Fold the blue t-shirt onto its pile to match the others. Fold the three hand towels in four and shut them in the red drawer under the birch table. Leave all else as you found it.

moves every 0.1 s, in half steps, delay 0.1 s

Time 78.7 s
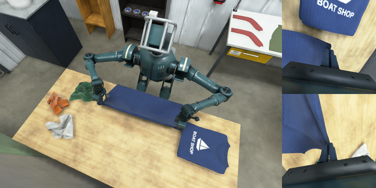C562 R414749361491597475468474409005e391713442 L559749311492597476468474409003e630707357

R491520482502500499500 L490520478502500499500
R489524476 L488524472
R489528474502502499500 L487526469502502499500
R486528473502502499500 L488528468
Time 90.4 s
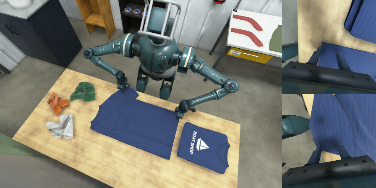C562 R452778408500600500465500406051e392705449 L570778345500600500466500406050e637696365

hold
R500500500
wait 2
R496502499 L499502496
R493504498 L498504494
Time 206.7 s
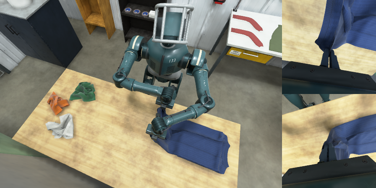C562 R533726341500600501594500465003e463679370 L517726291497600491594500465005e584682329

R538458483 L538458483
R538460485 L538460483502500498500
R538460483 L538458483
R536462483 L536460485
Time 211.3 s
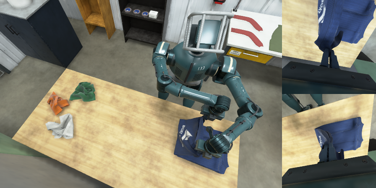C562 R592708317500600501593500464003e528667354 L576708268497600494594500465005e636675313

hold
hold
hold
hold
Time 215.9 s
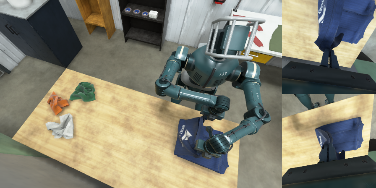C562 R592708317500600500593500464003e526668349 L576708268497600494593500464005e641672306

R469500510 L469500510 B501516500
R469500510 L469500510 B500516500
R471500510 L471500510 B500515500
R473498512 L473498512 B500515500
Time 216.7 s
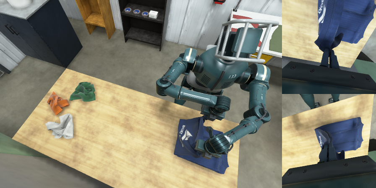C562 R592708317500600500593500464003e527670350 L576708268497600494593500464005e641672307

R479500507 L479500507 B500511499
R481500507 L481500507 B500510499
R483500506 L483500506 B500509500
R485500506 L485500506 B500508500
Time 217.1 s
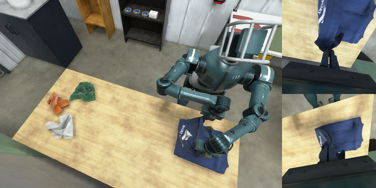C562 R592708317500600500593500464003e528670352 L576708268497600494593500464005e640672309

R487500506 L486500504 B500507500
R488500504 L488500504 B500507500
R492500503 L490498503 B500505500
R494500503 L494498503 B500504500
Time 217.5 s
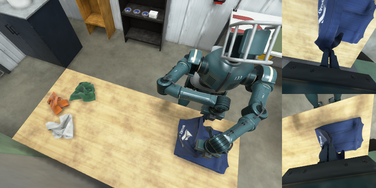C562 R592708317500600500593500464003e528671352 L576708268497600494593500464005e639671311

R494500503 L494500503 B500503500
hold
R500500500
hold
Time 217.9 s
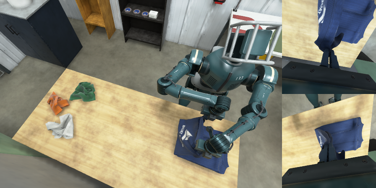C562 R592708317500600500593500464003e529671352 L576708268497600494593500464005e638671312

hold
hold
hold
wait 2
R506504499 L504504497
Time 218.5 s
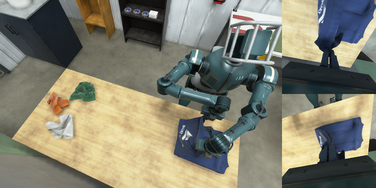C562 R592708317500600500593500464003e529671352 L576708268497600494593500464005e638671312

R512508496 L511508494
R520512495 L519512491
R523514493 L523514489
R529520492 L526520486
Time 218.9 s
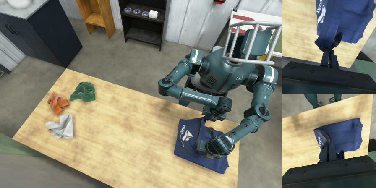C562 R595710317500600501593500464003e530672351 L579710267497600494593500464005e642672309

R531522492 L530524484
R535524491 L532526483
R535524491498498498500 L532526485
R533526491 L530524486
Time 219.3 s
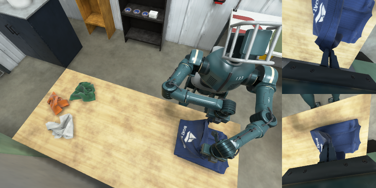C562 R602715315500600500593500464003e535673347 L585715264497600494593500464005e650676303

R531526492 L530526484
R531526490 L530528486
R531528490 L531528488498498500500
R531528492 L531528488
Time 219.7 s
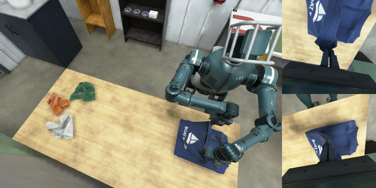C562 R609721312500600500594500465003e540676343 L591721261497600494593500464005e657680299

R531528492 L528526486
R529528490 L529528488
R529530490 L529530488e531512490
R529530490 L529530488e527508490
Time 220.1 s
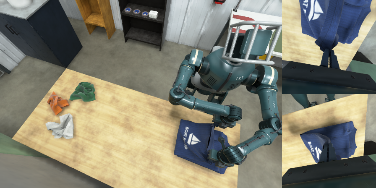C562 R615727310500600500593500464003e546678340 L598727258497600493594500465005e664684296

R529530492 L527530488
R529532492 L529532488
R529530490 L529532488
R527532490 L527532488
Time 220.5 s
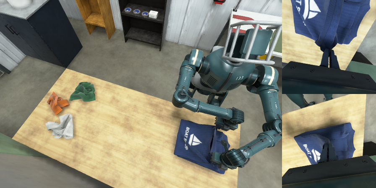C562 R621733308500600500593500465003e551681337 L604733256497600493594500465005e670686294

R525532492 L527532488
R523530493 L523528491
R521526493 L519526493
R515520494 L515520494
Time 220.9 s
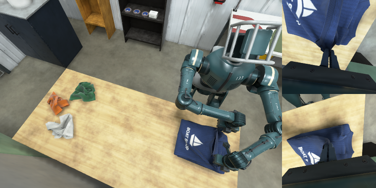C562 R626740306500600500593500464003e556685335 L609740253497600493594500465005e675690293

R512512496 L512514496
R506506499 L506506497
hold
hold
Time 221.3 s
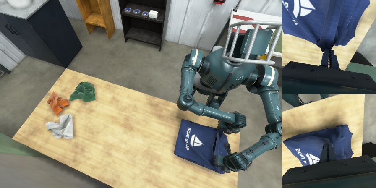C562 R629742306500600500593500464003e559686334 L611742253497600493594500465005e678692293

hold
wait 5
R504502497 L502502500
R508506497 L506506499500500502500
R514510496 L510510497503500506500
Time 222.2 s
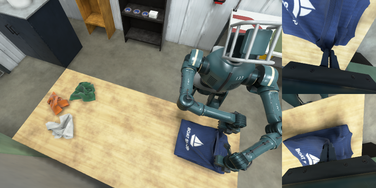C562 R629743305500600500593500464003e559686334 L611743253497600493594500465005e678692293

R520512495 L513512494503500508500
R523514493500498500500 L515514494503500508500
R525516492 L517516493503500510500
R525518492 L517518493503500510500
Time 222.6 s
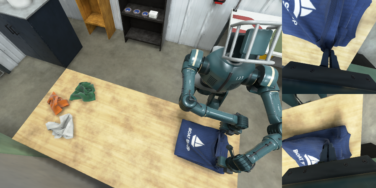C562 R633745304500600500594500465003e563688333 L614745252492600495593506465005e682694293

R525520492500500500500 L517520493503500510500
R523520493 L516520496503500510500
R523520493 L516520496504500512500
R523520493 L516520496504500512500
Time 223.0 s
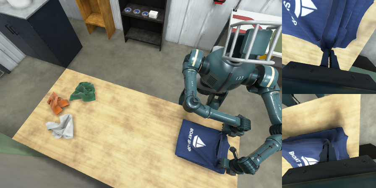C562 R638750303500600500594500465003e569690332 L617750251485599498593514465005e688697293

R523520493 L517520493503500510500
R523520493 L515520494503500506500
R523520493 L516522496
R521522495 L516522496
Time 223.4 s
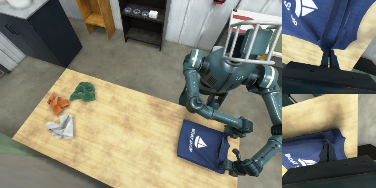C562 R643754301500600500594500465003e574692332 L621754250479598500592520466005e692701294

R520522495 L515524494
R521524493 L515524494
R521524493 L516522496
R520522495 L516522496e510504501
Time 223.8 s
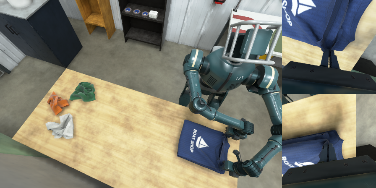C562 R647759300500600500594500465003e580695332 L624759249479598500592520466005e694703294

R514518496 L512520496e508502501
R510514497 L508514497
R508510499 L506510497
R506506499 L504506497
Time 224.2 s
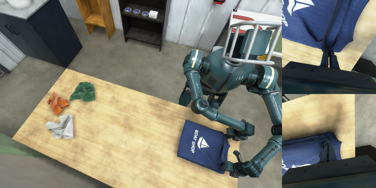C562 R650763299500600500594500465003e584698332 L626763248479598500592520465005e696704295

hold
L500500500
hold
hold
R500500500
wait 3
R504500499497500496510 L504500497500500502500
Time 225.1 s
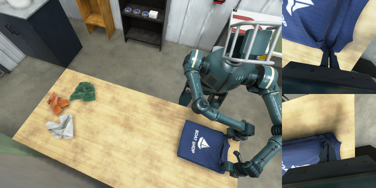C562 R650763299500600500594500465003e584698332 L626763248479598500592520466005e696705295

R508498499497500494517 L508500497500500502514
R510498497497500492500 L512500496
R510498497497500492514 L510498497500500500524
R510498497497500492500 L509498495
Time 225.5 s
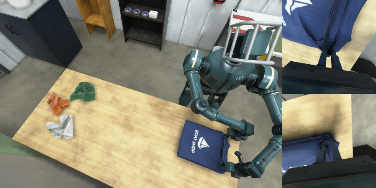C562 R652763298504600498594496465024e583698332 L628763247478598501592521466020e698705295

R510498497497500492510 L509498495500500500516
R510498497497500490500 L512500496
R510498497497500492500 L510500497
L506500497
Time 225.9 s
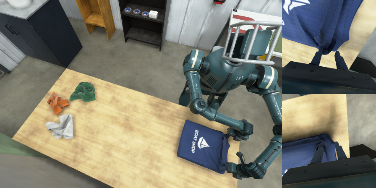C562 R654762298510599496593489465038e582699332 L630763246478598501592521466040e699705295

R504500499500500498500
hold
hold
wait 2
R502500500500500498500 L504500499
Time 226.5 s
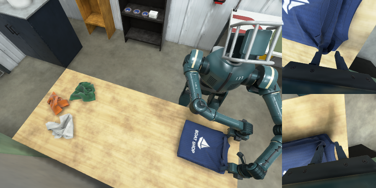C562 R655762297511599495593488465038e581699332 L631763246478598501592521466040e699705295

R504498499499500496500 L510498497
R508496497497500494500 L517496493
R510494497497500492500 L521494493
R512494496497500490500 L525492490
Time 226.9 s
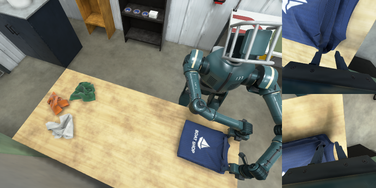C562 R656762297514599494593484466038e581699332 L633762245478598501592521466040e700704295

R513492494496500488500 L529492490
R515490494496500486500 L531492488
R518490495496500488500 L529490490
R518488495496500488500 L531490488
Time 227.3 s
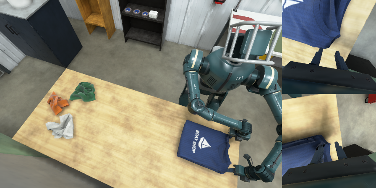C562 R659760296523597491591476466038e579700332 L639760243478598501592521466040e704704296

R517486493496500488500 L531490488
R513484494496500488500 L529488490
R510482497497500490500 L523486493500500498500
R506480499 L518482495499500494500
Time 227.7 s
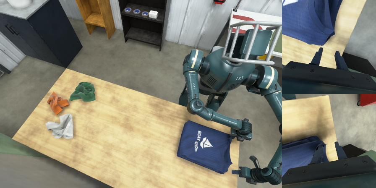C562 R662757295530595489589468467038e578701332 L645758241478598501592521466040e707703296

R502478502 L514480498497500490500
R503476504 L510476501494500487500
R503476504 L510474503494500487500e501474496
R503474506 L511470507496500486500
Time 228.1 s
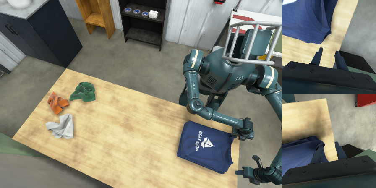C562 R662752295532594488588466467038e577699332 L648753241485599498593513465040e708700296

R503472508 L513468506496500488500
R503470508 L509468509496500488500
R501474506 L507472509497500490500
R501480504 L505476507497500492500
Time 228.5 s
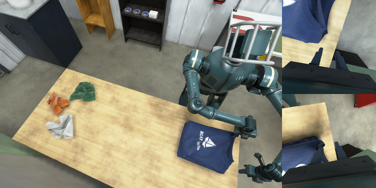C562 R663746296532594488588466467038e576696332 L650747242494600495594504465040e709695296

R503486504 L505484503
L502490502500500498500
hold
hold
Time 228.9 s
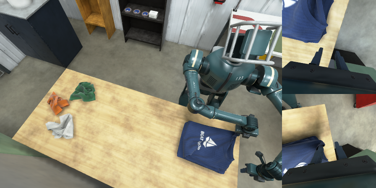C562 R663744297532594488588466467038e576694332 L651744243497600494594501465040e709693296

hold
R500500500
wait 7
R496504501
R492508501501500504500
R488514500503502508500
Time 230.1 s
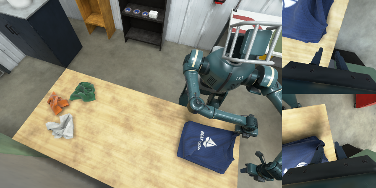C562 R663744297531594488588467467038e576694332 L651744243497600494594501465040e709693296

R484518500504502512500
R480522503506500515500
R478524503506500515500
R478526501506500515500
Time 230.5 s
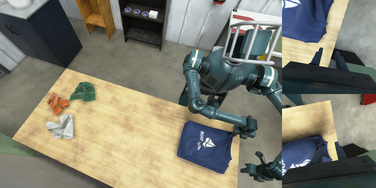C562 R659748297523597492591476465038e577694332 L651744243497600494594501465040e709693296

R478528501504500516500
R478528503504500516500
R480526503504500514500
R480526503506500511500
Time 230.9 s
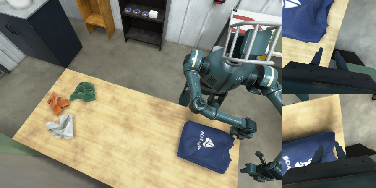C562 R655754298512599495593487465038e580694332 L651744243497600494594501465040e709693296

R480526503506500511500
R480524503504500512500
R484520502503500510500
R488516502503500508500
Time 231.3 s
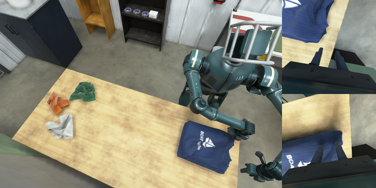C562 R651759298504600498593496464038e581696332 L651744243497600494594501465040e709693296

R492512501503500506500
hold
hold
R500500500
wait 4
R498488500
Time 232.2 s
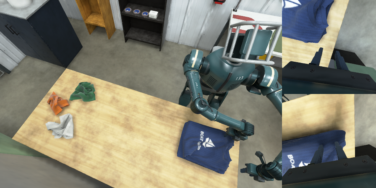C562 R649761299501600500593499465038e582697332 L651744243497600494594501465040e709693296

R498474500
R496458501498500502500
R494450503
R490454503
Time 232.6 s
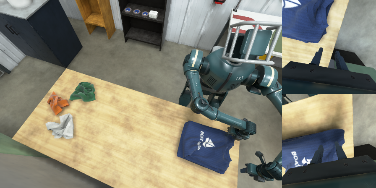C562 R649755299500600499594500465038e581694332 L651744243497600494594501465040e709693296

R487466506
R481474509
R475476512
R469478512
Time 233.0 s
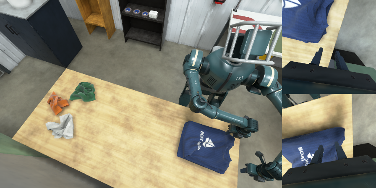C562 R645748300500600499594500465038e578689331 L651744243497600494594501465040e709693296

R466480515
R462482520502500500500
R458482520
R452484521
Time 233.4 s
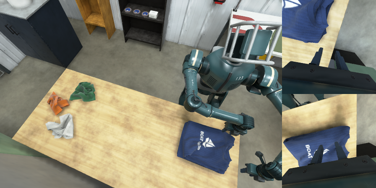C562 R638743304500600499594500465038e570687332 L651744243497600494594501465040e709693296

R447484524
R441486529
R438486531
R432488532
